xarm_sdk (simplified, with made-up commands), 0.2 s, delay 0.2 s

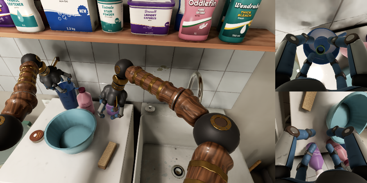R 792 -135 1111, -3 34 -94, 65 72 24, 50, tips 0 -35 179, 35 0 179, 0 35 179, -35 0 179. L 1055 192 1087, 46 -14 -88, 34 -89 32, 59, tips 0 39 179, 40 0 179, 0 -40 179, -39 0 179. Camera 236 -269 1740, 75 -3 -66, -3 -100 1
right.set_servo_cartesian([792.1, -134.8, 1110.5, 165.5, -14.0, 141.3])
right.set_gripper_position(217)
right.move_thumb(0.0, -34.7, 179.2)
right.move_index(34.8, -0.2, 178.9)
right.move_middle(-0.1, 34.9, 178.9)
right.move_ring(-34.6, -0.2, 178.6)
left.set_servo_cartesian([1055.4, 191.6, 1087.2, 160.2, -21.0, 28.4])
left.set_gripper_position(256)
left.move_thumb(0.0, 38.7, 178.9)
left.move_index(39.8, -0.1, 179.2)
left.move_middle(0.2, -39.8, 178.8)
left.move_ring(-38.9, -0.3, 179.1)

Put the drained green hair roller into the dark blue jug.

right.set_servo_cartesian([792.2, -134.9, 1110.5, 165.5, -14.0, 141.3])
right.move_thumb(0.0, -35.3, 179.3)
right.move_index(35.6, 0.1, 178.8)
right.move_middle(-0.3, 35.7, 178.8)
right.move_ring(-35.3, -0.4, 179.2)
left.set_servo_cartesian([1053.3, 190.9, 1112.2, 160.2, -21.0, 28.4])
left.set_gripper_position(252)
left.move_thumb(0.0, 38.8, 178.9)
left.move_index(39.5, -0.1, 179.2)
left.move_middle(-0.1, -38.8, 178.8)
left.move_ring(-38.4, -0.3, 179.1)
